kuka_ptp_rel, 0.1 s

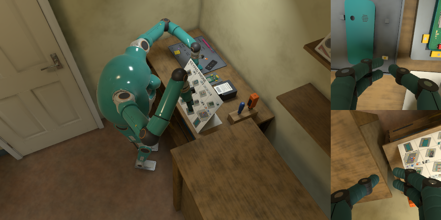R joints 102 79 -41 111 109 -113 -42, 391 -256 1236, 26 2 -97, -23 97 -4, 22, tips 0 -20 145, 12 19 146, -12 19 147. L joints 50 81 -47 113 -97 84 -14, 397 351 874, -1 0 -100, 53 -85 -1, 8, tips 0 13 145, 12 -12 147, -12 -12 147. Torso joints 475. Base. Camera 379 -1019 2275, -9 57 -82, 99 11 -3

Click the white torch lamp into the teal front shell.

R: GRIP(22.2)
L: PTP_REL {A1 -0.22, A2 -0.19, A3 -0.18, A4 -0.13, A5 -0.33, A6 -0.27, A7 -0.02}
L: GRIP(8.5)
